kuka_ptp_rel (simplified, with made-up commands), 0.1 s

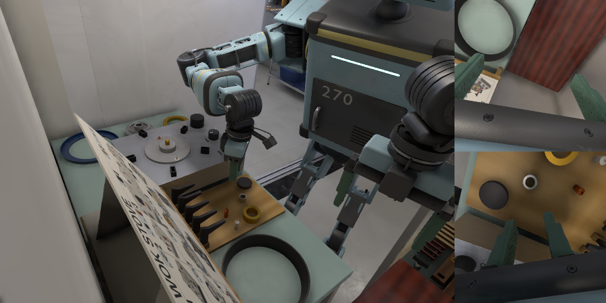R joints 86 42 -77 118 73 -95 137, 410 -165 907, 0 0 -100, 90 44 0, 34. L joints 125 36 -92 91 102 -96 55, 520 192 1099, 0 0 -100, 0 100 0, 110. Torso joints 459. Base. Camera 912 192 1426, -64 -50 -59, -66 75 8

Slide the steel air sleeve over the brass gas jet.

R: PTP_REL {A1 -1.23, A2 -1.33, A3 -0.99, A4 -0.91, A5 -1.88, A6 0.80, A7 0.37}
L: PTP_REL {A1 0.01, A2 -0.05, A3 0.00, A4 -0.04, A5 0.00, A6 -0.01, A7 0.01}
